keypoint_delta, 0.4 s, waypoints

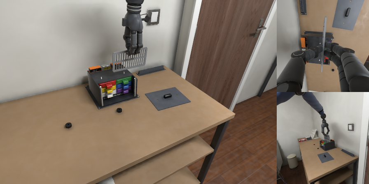R -22 335 842, -5 100 8, 49 9 -87, 0, tips 0 -11 175, 15 11 178, -15 11 178. Base. Camera 1388, 2 56 83, 100 -4 0

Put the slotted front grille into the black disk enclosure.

R437519438517504470517498470t500507497i500492497m500492497 B500500500
